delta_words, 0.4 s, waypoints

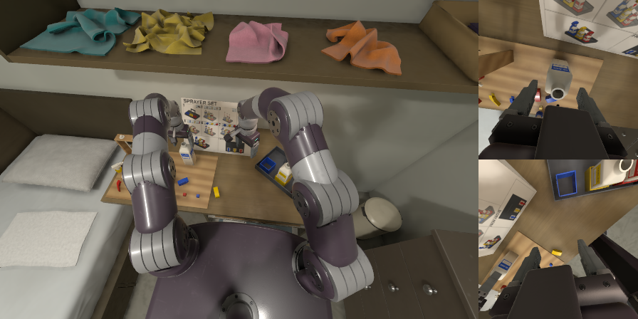R 31 643 476, 0 100 -1, 71 0 -70, 75. L -282 732 576, 0 100 -1, 99 0 -11, 79. Base. Camera 904, 0 84 55, 100 0 0

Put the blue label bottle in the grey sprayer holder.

R right 0 L down 37 tipright 1 B500500500
